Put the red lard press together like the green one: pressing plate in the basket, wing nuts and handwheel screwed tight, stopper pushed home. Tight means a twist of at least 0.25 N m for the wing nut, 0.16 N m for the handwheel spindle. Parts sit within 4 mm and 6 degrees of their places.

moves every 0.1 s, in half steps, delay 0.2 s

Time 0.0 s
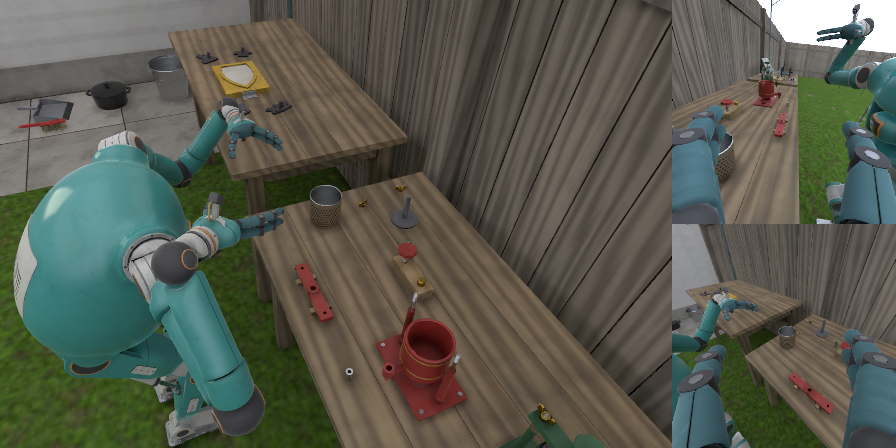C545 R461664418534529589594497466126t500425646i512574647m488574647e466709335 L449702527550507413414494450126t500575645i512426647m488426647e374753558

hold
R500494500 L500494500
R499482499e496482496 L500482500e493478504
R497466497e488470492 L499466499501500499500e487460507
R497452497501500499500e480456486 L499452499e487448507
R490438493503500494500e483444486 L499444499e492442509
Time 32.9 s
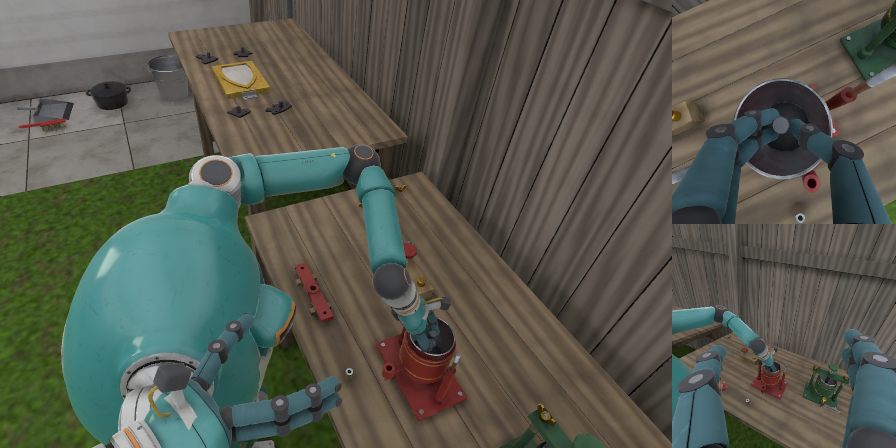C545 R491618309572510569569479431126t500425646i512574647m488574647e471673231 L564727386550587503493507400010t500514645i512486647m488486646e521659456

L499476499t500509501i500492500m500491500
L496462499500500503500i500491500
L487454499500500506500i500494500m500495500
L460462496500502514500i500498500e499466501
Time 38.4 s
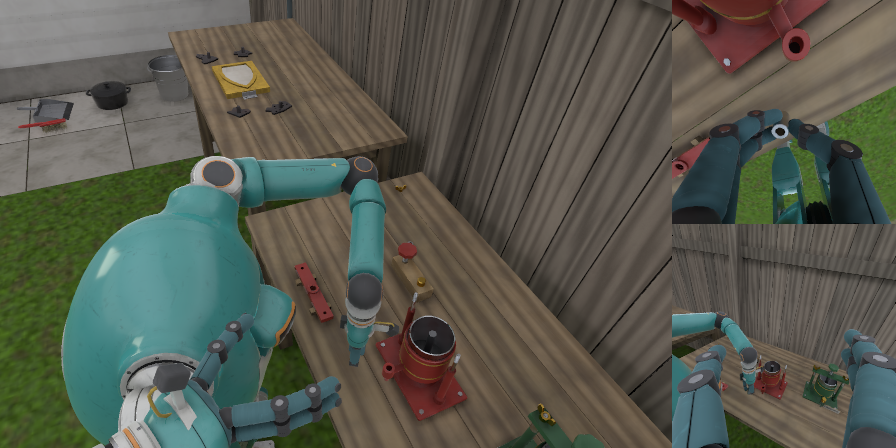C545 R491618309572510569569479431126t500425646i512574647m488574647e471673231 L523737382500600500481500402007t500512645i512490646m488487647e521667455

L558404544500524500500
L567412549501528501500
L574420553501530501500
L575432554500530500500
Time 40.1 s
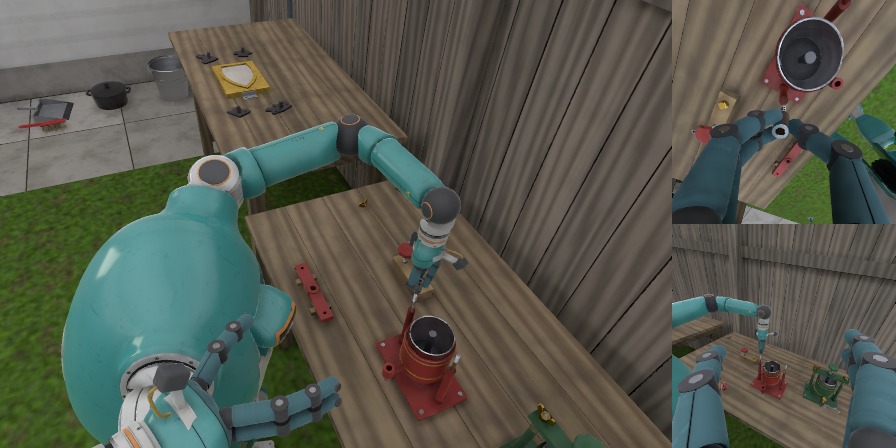C545 R491618309572510569569479431126t500425646i512574647m488574647e471673231 L556703405499600501439500421007t500512645i512490646m488487647e515647467

hold
hold
L499502499503500500500
L498506496507500498500
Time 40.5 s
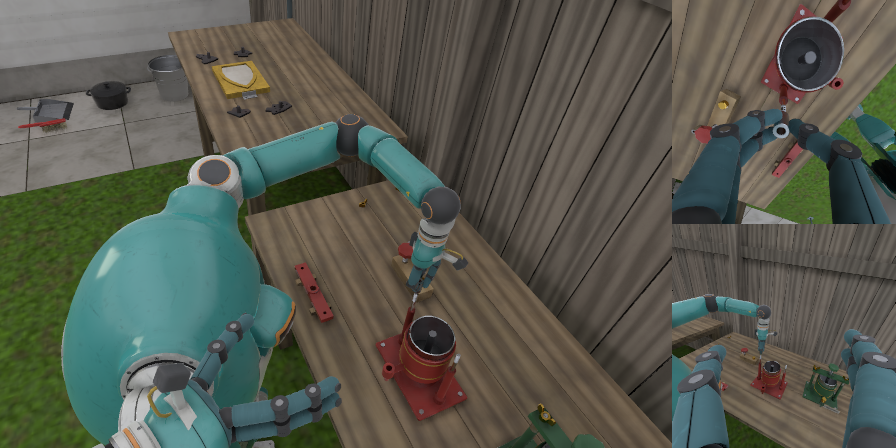C545 R491618309572510569569479431126t500425646i512574647m488574647e471673231 L556703405500600501439500421007t500513646i512490647m488487647e515647467

L498514496
L499518499503500500500e501500496
L500522500
L500522500
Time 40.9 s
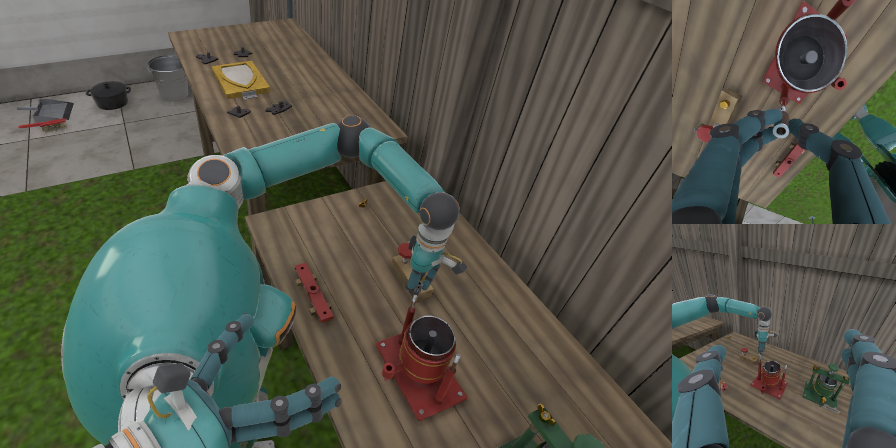C545 R491618309572510569569479431126t500425646i512574647m488574647e471673231 L556706405500600504439503421007t500513646i512490647m488487647e516647466

L500530500
L500528500
L500528500
L500526500
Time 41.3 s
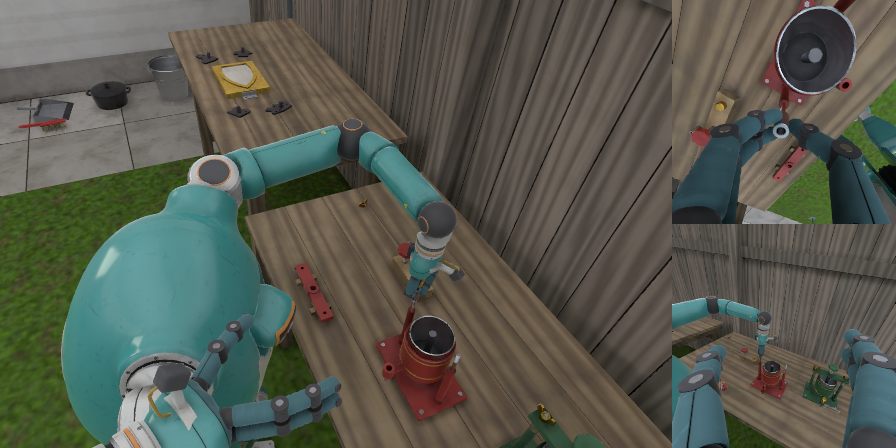C545 R491618309572510569569479431126t500425646i512574647m488574647e471673231 L556710405500600504439503421007t500513646i512490647m488487647e516649466

L500532500
L500538500
L500534500
L501522501
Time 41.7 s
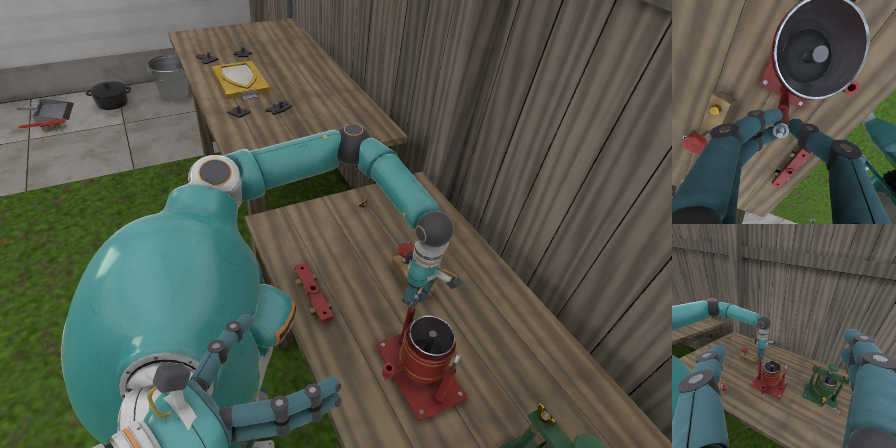C545 R491618309572510569569479431126t500425646i512574647m488574647e471673231 L556717405500600504439503421007t500513646i512490647m488487647e516652466

L500512500
hold
hold
L500500500t500496499i500502500m500504499
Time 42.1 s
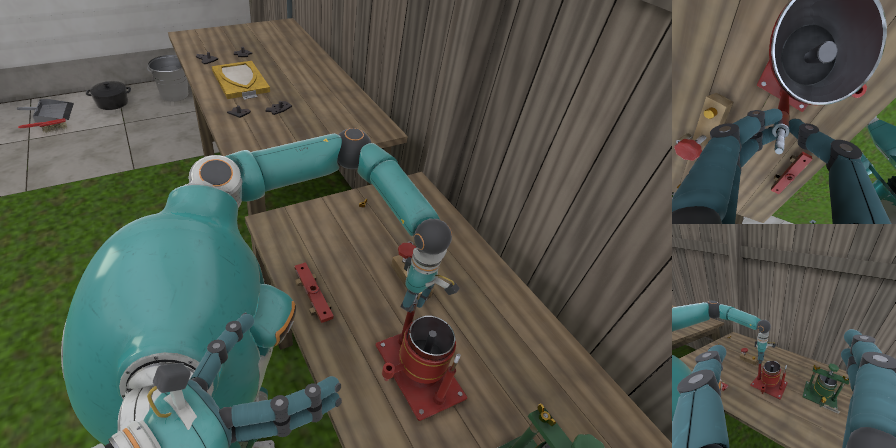C545 R491618309572510569569479431126t500425646i512574647m488574647e471673231 L556721405500600504439503421007t500513646i512490647m488487647e517655466

L500498500t500501500i500501500m500501500
L500496500t500502500i500499500m500499500
L500492500t500503500i500497500m500497500
L500486500t500503500i500496500m500496500
L501476501t500507500i500490500m500492500
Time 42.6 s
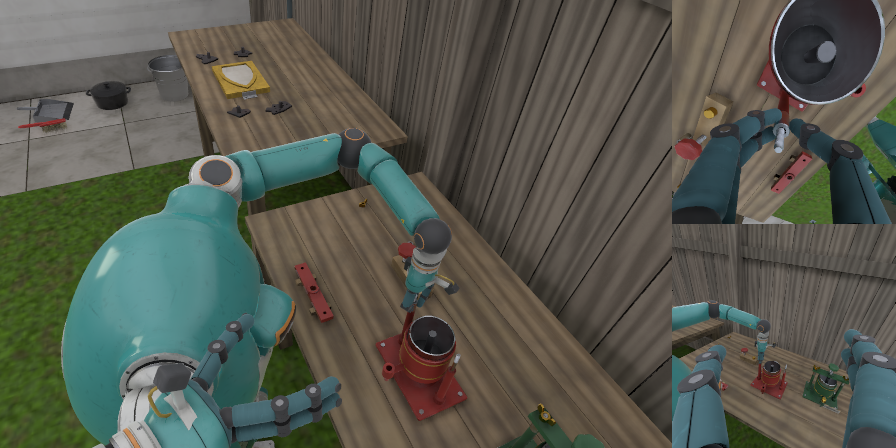C545 R491618309572510569569479431126t500425646i512574647m488574647e471673231 L556720405500600504439503421011t500515646i512489647m488485647e517655466

L500452506498498496500t500508500i500490500
L499430513498494490500
L500424533493486472500
L503434555489478454500
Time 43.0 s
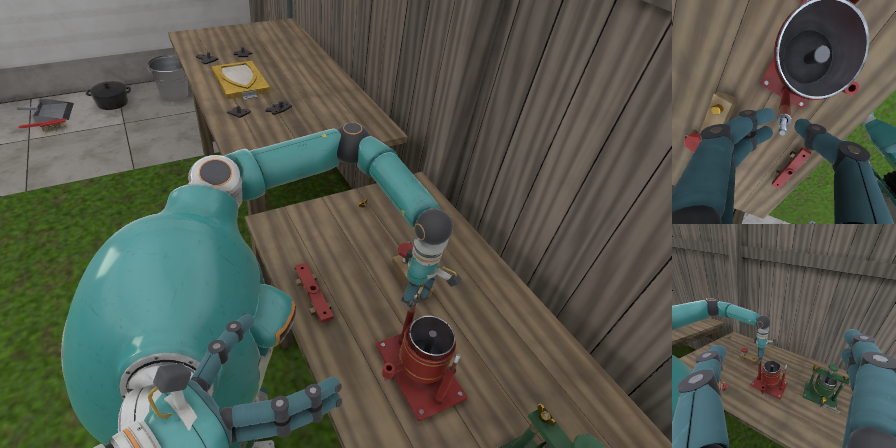C545 R491618309572510569569479431126t500425646i512574647m488574647e471673231 L556713406502600503440504420025t500522646i512480647m488479647e516652467

L505458573487470444500
L507486583487466441500
L508510593487462444500
L510526600487458449500
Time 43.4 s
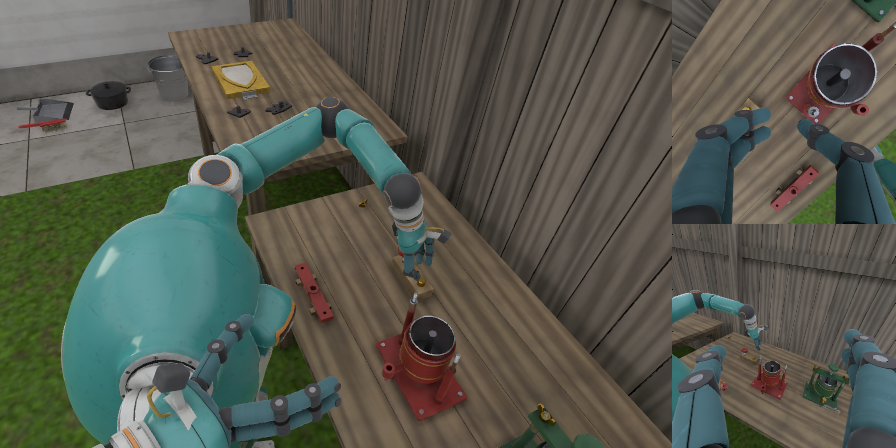C545 R491618309572510569569479431126t500425646i512574647m488574647e471673231 L558701421541591499463516408029t500524646i512477647m488478647e499646487

L512540607486456465500e425520550
L516550611485456481500e442516536
L517558610486456492500e457518525
L517564607484456499500e468520517
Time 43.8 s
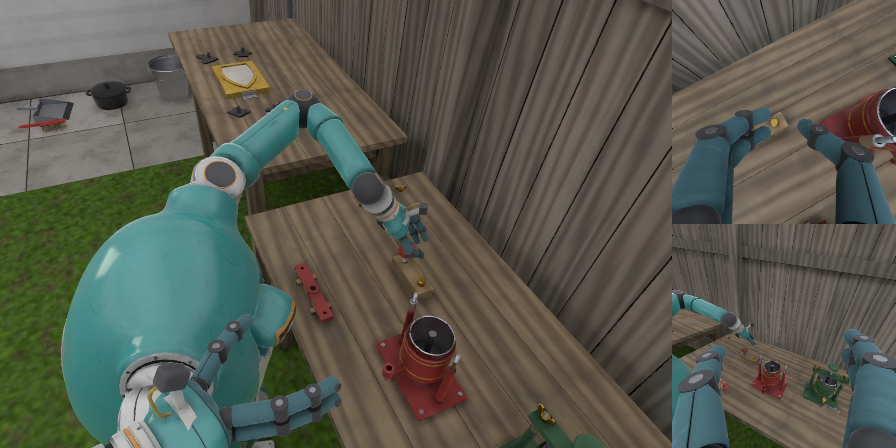C545 R491618309572510569569479431126t500425646i512574647m488574647e471673231 L561707440562578506494512401029t500524646i512477647m488478647e486649498

L519564606482456510500e482514508
L517570604480458525500
L517576599476460540500
L520570590473462549500
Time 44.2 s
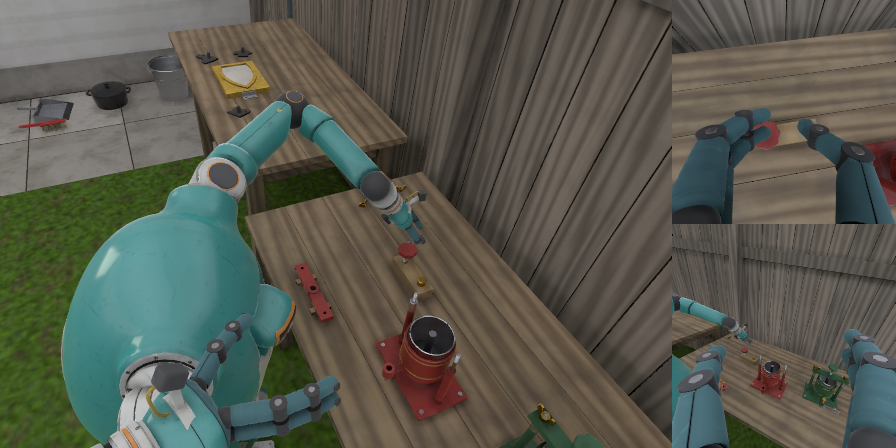C545 R491618309572510569569479431126t500425646i512574647m488574647e471673231 L565721464556582516526501404029t500524646i512477647m488478647e479653502

L516562576475468547500
L515556563476474543500
L511554552478476537500
L510556542484480532500
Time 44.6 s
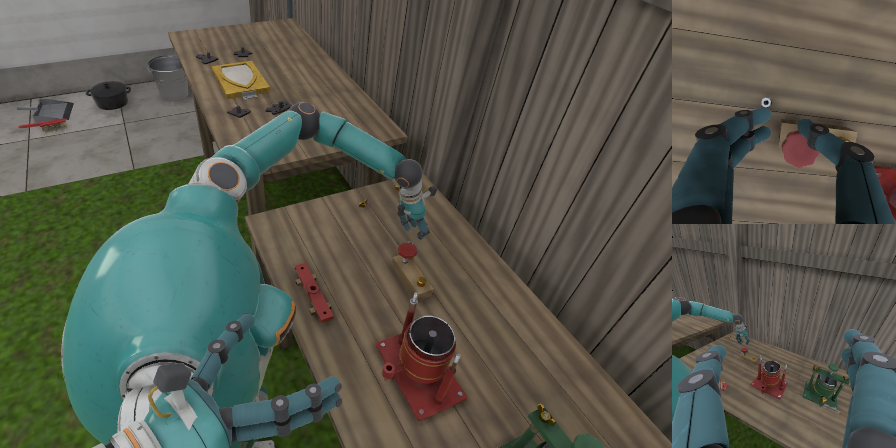C545 R491618309572510569569479431126t500425646i512574647m488574647e471673231 L569738483517598508553498415029t500524646i512477647m488478647e489660496

L507552531491486522500
L502540516496494510500
L500524506
L499510501
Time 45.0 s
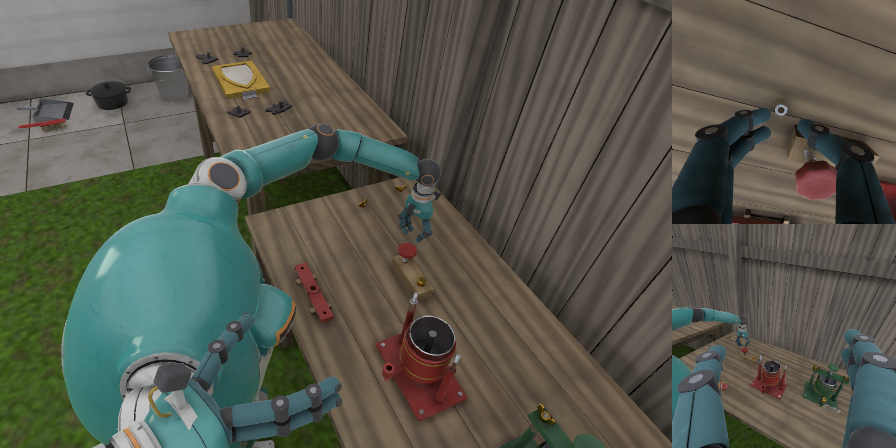C545 R491618309572510569569479431126t500425646i512574647m488574647e471673231 L570748489499600500561500421029t500524646i512477647m488478647e498669488

hold
hold
hold
hold
hold
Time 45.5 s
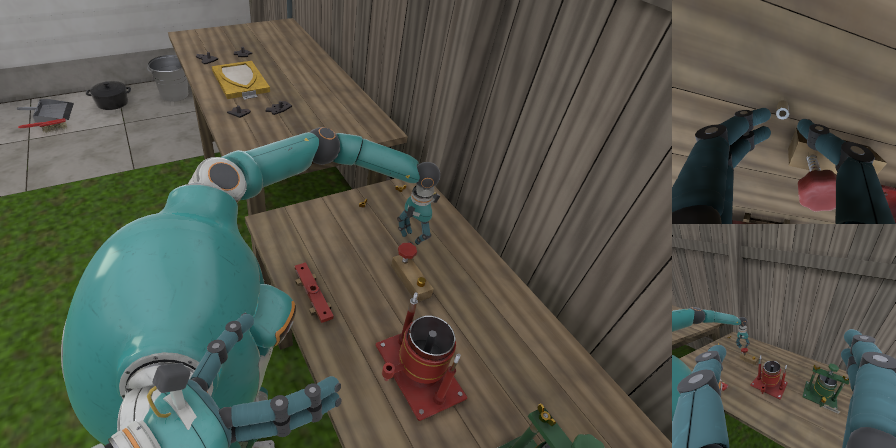C545 R491618309572510569569479431126t500425646i512574647m488574647e471673231 L570750489500600500561501421029t500524646i512477647m488478647e499669488

hold
L501510501
L501522501
L501534501
L503540500
L501536499
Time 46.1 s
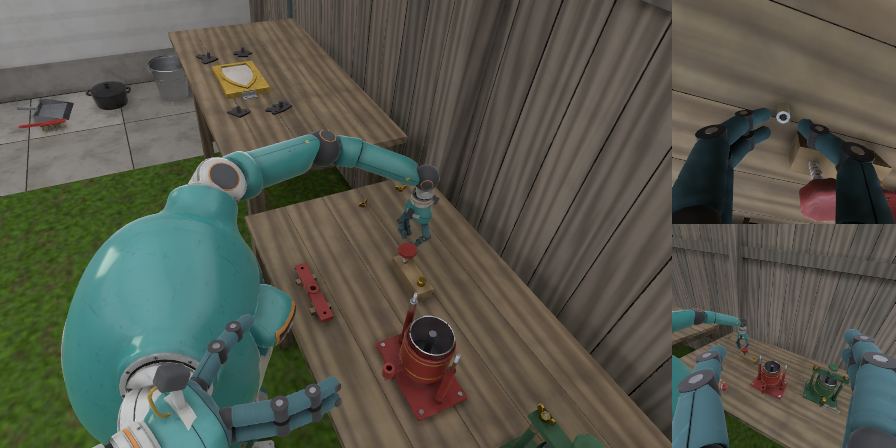C545 R491618309572510569569479431126t500425646i512574647m488574647e471673231 L570754490500600500561501421029t500524646i512477647m488478647e499672487

L500526500500498500500
L499512501
L500504500
hold
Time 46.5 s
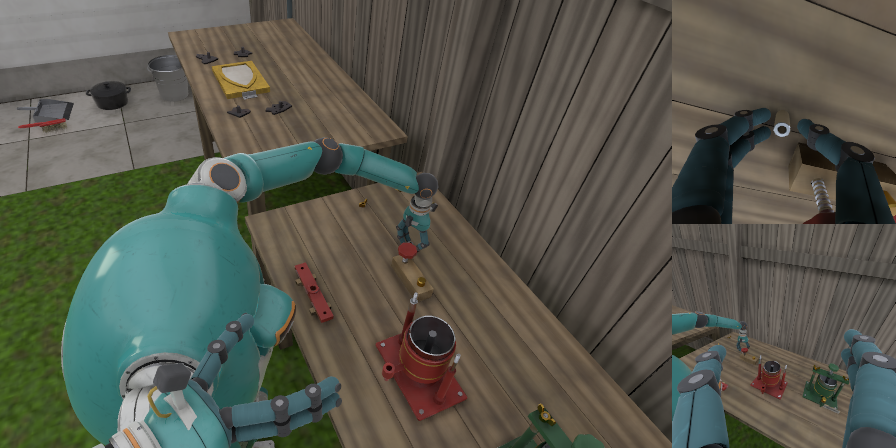C545 R491618309572510569569479431126t500425646i512574647m488574647e471673231 L570759490499600500562501421029t500524646i512477647m488478647e500675485

hold
L500500500t500494500i500506500m500506500
hold
Lt500494500i500506500m500506500
Lt500494500i500506500m500506500
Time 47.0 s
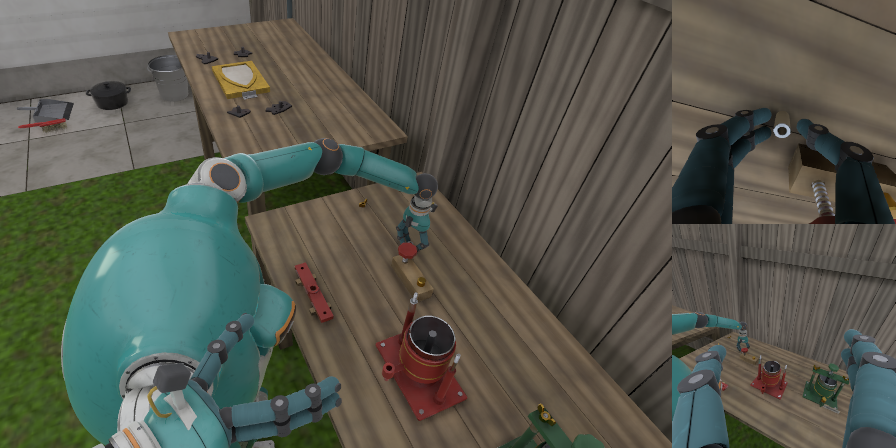C545 R491618309572510569569479431126t500425646i512574647m488574647e471673231 L570760490499600500562501421025t500522646i512479647m488480647e500675485

Lt500494500i500506500m500506500
Lt500494500i500506500m500506500
Li500506499m500507499
Lt500500499i500506499m500501499
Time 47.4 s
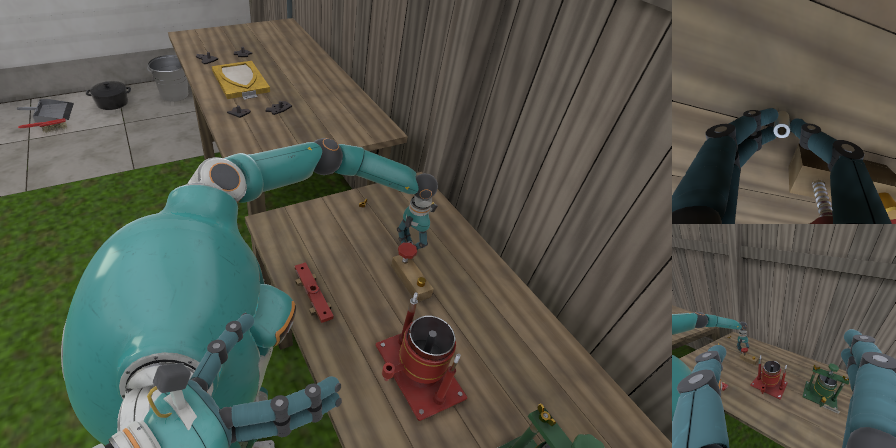C545 R491618309572510569569479431126t500425646i512574647m488574647e471673231 L570760490499600500562501421011t500515646i512486647m488486647e500675485

Lt500496498i500502499m500504498
Lt500491496i500504498m500506497
Lt500487495i500506497m500509497
Lt500490497i500506498m500507498
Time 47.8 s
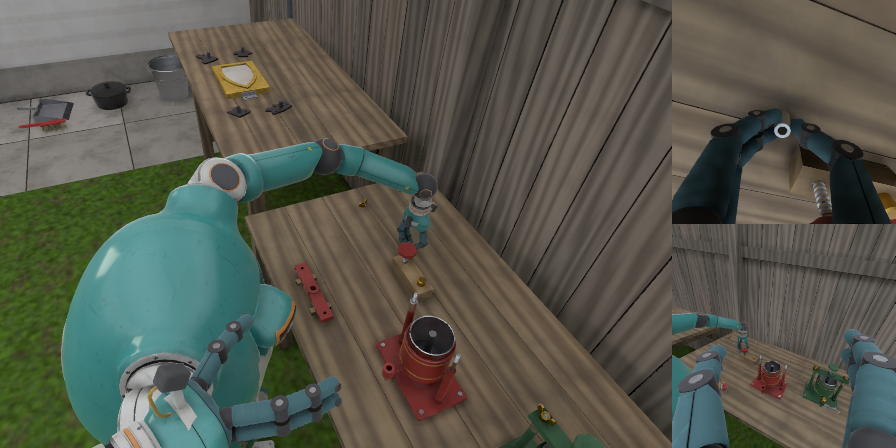C545 R491618309572510569569479431126t500425646i512574647m488574647e471673231 L570760490499600500562501421008t500514646i512489647m488488647e500675485

L500490500
L500476500i500506498m500508497
L501450493
L501422484500496500500
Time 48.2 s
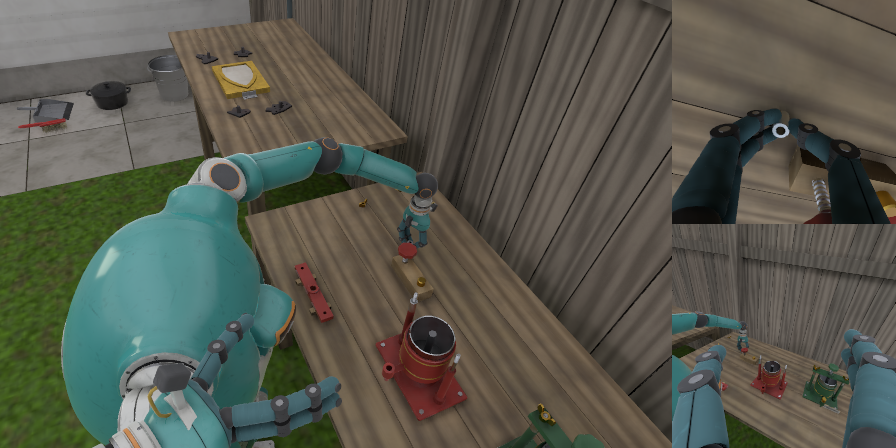C545 R491618309572510569569479431126t500425646i512574647m488574647e471673231 L570757490499600500562501421007t500512646i512489647m488487647e500674485

L500400467500490500500
L503390448500486500500
L503394426499480501500t500491496i500507497m500509497
L504404411499476501500t500490495i500508496m500510496
